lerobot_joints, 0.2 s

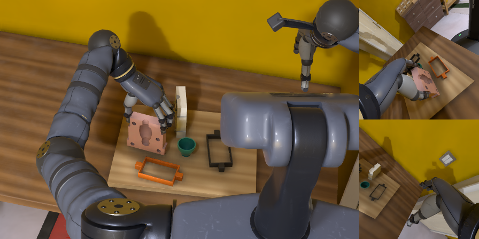R joints 98 34 -70 107 -113 99 -112, 555 -103 1165, 0 0 -100, 100 -1 0, 96, tips 15 -12 123, 21 106 124, 4 106 125, -13 107 122, -28 104 102. L joints 60 28 -38 58 85 -102 -86, 608 229 919, 0 0 -100, 27 96 0, 74, tips 15 -6 125, 21 -95 126, 4 -95 125, -12 -91 122, -27 -92 108. Torso joints 702. Base. Camera -407 141 1961, 70 0 -71, 4 -100 4
{"right_j1.pos": 98.3, "right_j2.pos": 33.9, "right_j3.pos": -70.4, "right_j4.pos": 107.2, "right_j5.pos": -112.7, "right_j6.pos": 99.1, "right_j7.pos": -112.4, "right_grip.pos": 100, "right_thumb_x.pos": 14.9, "right_thumb_y.pos": -12.1, "right_thumb_z.pos": 123.1, "right_index_x.pos": 21.1, "right_index_y.pos": 105.6, "right_index_z.pos": 124.2, "right_middle_x.pos": 3.9, "right_middle_y.pos": 106.3, "right_middle_z.pos": 125.3, "right_ring_x.pos": -12.6, "right_ring_y.pos": 106.7, "right_ring_z.pos": 121.6, "right_little_x.pos": -28.2, "right_little_y.pos": 104.4, "right_little_z.pos": 102.2, "left_j1.pos": 59.7, "left_j2.pos": 28.4, "left_j3.pos": -37.5, "left_j4.pos": 57.6, "left_j5.pos": 84.7, "left_j6.pos": -101.9, "left_j7.pos": -86.1, "left_grip.pos": 77, "left_thumb_x.pos": 15.4, "left_thumb_y.pos": -6.4, "left_thumb_z.pos": 125.0, "left_index_x.pos": 20.9, "left_index_y.pos": -95.4, "left_index_z.pos": 125.5, "left_middle_x.pos": 4.1, "left_middle_y.pos": -95.5, "left_middle_z.pos": 125.1, "left_ring_x.pos": -12.4, "left_ring_y.pos": -90.8, "left_ring_z.pos": 121.6, "left_little_x.pos": -27.4, "left_little_y.pos": -92.2, "left_little_z.pos": 108.2, "t1.pos": 701.8, "forward.pos": 0.0, "left.pos": 0.0, "turn_left.pos": 0.0}

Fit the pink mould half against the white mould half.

{"right_j1.pos": 98.3, "right_j2.pos": 34.0, "right_j3.pos": -70.4, "right_j4.pos": 107.4, "right_j5.pos": -112.7, "right_j6.pos": 99.2, "right_j7.pos": -112.3, "right_grip.pos": 100, "right_thumb_x.pos": 14.9, "right_thumb_y.pos": -12.0, "right_thumb_z.pos": 123.1, "right_index_x.pos": 21.1, "right_index_y.pos": 105.6, "right_index_z.pos": 124.3, "right_middle_x.pos": 3.9, "right_middle_y.pos": 106.3, "right_middle_z.pos": 125.3, "right_ring_x.pos": -12.6, "right_ring_y.pos": 106.7, "right_ring_z.pos": 121.6, "right_little_x.pos": -28.2, "right_little_y.pos": 104.3, "right_little_z.pos": 102.2, "left_j1.pos": 61.8, "left_j2.pos": 29.2, "left_j3.pos": -35.6, "left_j4.pos": 60.7, "left_j5.pos": 85.4, "left_j6.pos": -103.0, "left_j7.pos": -78.5, "left_grip.pos": 62, "left_thumb_x.pos": 16.9, "left_thumb_y.pos": -37.8, "left_thumb_z.pos": 120.6, "left_index_x.pos": 20.6, "left_index_y.pos": -77.2, "left_index_z.pos": 126.4, "left_middle_x.pos": 4.0, "left_middle_y.pos": -81.9, "left_middle_z.pos": 124.2, "left_ring_x.pos": -12.4, "left_ring_y.pos": -91.3, "left_ring_z.pos": 121.6, "left_little_x.pos": -27.2, "left_little_y.pos": -91.9, "left_little_z.pos": 108.5, "t1.pos": 702.0, "forward.pos": 0.0, "left.pos": 0.0, "turn_left.pos": 0.0}
